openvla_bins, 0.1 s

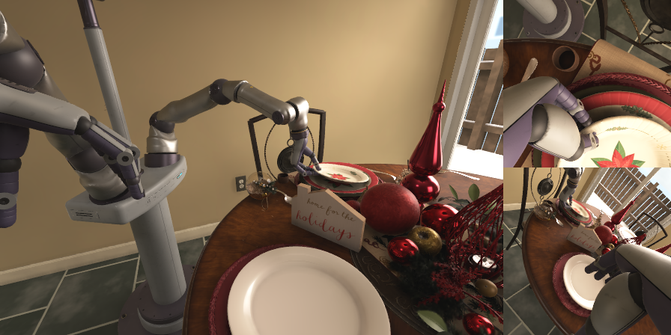R -211 35 285, 5 92 38, 83 -25 49, 106, tips 16 -12 136, 28 115 137, 6 116 138, -18 116 134. L 246 7 912, 78 60 20, 63 -70 -34, 0, tips 17 -44 137, 23 -58 138, 6 -58 137, -12 -56 134. Camera 439, -6 -92 -39

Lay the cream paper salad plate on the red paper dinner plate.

128 128 128 128 128 128 255 128 128 128 128 128 128 128 128 128 128 128 128 127 127 128 128 128 128 0 128 128 128 128 128 128 128 127 128 128 128 128
